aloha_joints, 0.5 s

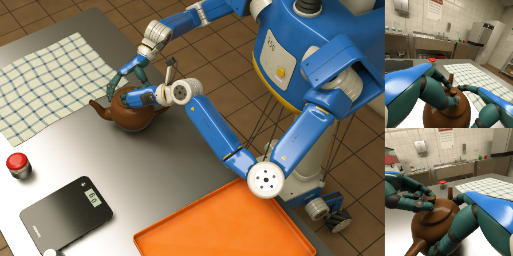R joints 11 44 -11 127 40 -60 77, 550 -153 964, 24 72 -64, 95 -32 0, 96, tips 15 -17 120, 21 114 119, 4 115 120. L joints 53 31 -49 113 29 -60 105, 561 -122 1024, 7 -79 -60, -100 -8 0, 13, tips 15 -26 124, 16 -65 126, 6 -44 74. Torso joints 592. Camera 810 839 2115, -26 -55 -79, -90 43 0
[0.929, 0.543, -0.863, 1.970, 0.514, -1.054, 1.834, 0.13, 0.015, -0.026, 0.124, 0.016, -0.065, 0.126, 0.006, -0.044, 0.074, 0.195, 0.768, -0.198, 2.216, 0.691, -1.044, 1.343, 1.00, 0.015, -0.017, 0.120, 0.021, 0.114, 0.119, 0.004, 0.115, 0.120, 0.592]

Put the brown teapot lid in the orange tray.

[0.929, 0.543, -0.863, 1.970, 0.514, -1.055, 1.835, 0.07, 0.015, -0.028, 0.124, 0.016, -0.057, 0.125, 0.006, -0.044, 0.074, 0.196, 0.768, -0.198, 2.216, 0.697, -1.045, 1.342, 1.00, 0.015, -0.007, 0.123, 0.021, 0.106, 0.122, 0.004, 0.111, 0.121, 0.592]
